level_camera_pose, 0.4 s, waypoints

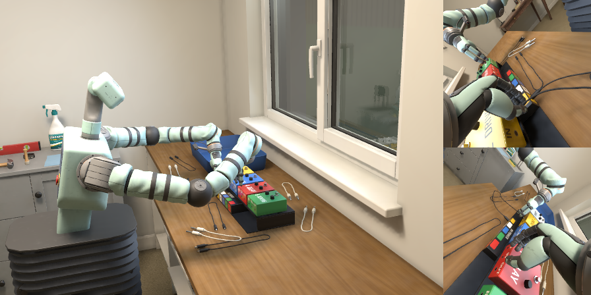R 34 658 1729, 0 100 0, -29 0 96, 18, tips 13 24 104, 20 55 105, 5 55 106. L -59 717 1942, -1 100 0, -29 0 96, 5, tips 12 -30 104, 20 -46 105, 5 -49 105. Base. Camera 804, -2 29 96, 100 5 0
R508664682500600500471500596018t500500500i500500500m500500500 L485679736499600500471500596005t500500500i500500500m500500500 B500500500

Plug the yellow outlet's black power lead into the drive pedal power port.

R508664682500600500471500596019 L487679736500600500471500596000t502481492i498509497m500509496
